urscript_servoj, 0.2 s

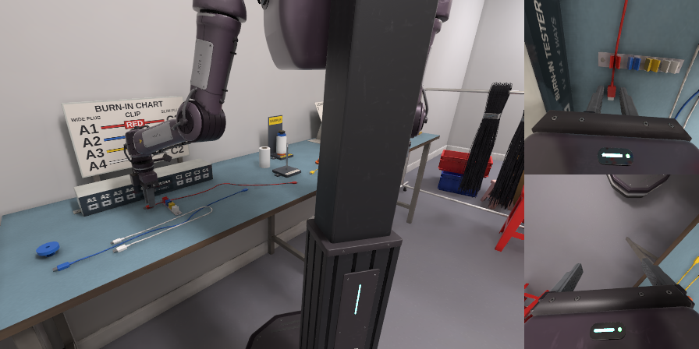R joints -6 -5 36 99 -3 -91 -9, 348 -422 895, 0 0 -100, 42 91 0, 110. L joints 1 11 42 67 -28 -74 103, 352 510 804, 0 0 -100, -87 -48 0, 29. Torso joints 916. Base. Camera -533 278 1230, 91 -18 -37, -20 -98 -1
servoj([-0.1053, -0.0815, 0.6345, 1.7263, -0.0591, -1.5946, -0.1493]) # right
rq_move(0) # right
servoj([0.0169, 0.1960, 0.7350, 1.1731, -0.4876, -1.2851, 1.8012]) # left
rq_move(188) # left
set_torso([0.916])
set_base([0.000, 0.000, 0.0000])

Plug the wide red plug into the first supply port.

servoj([0.0194, 0.2065, 0.7193, 1.1373, -0.4701, -1.2527, 1.7946]) # left
set_base([0.000, 0.000, 0.0001])
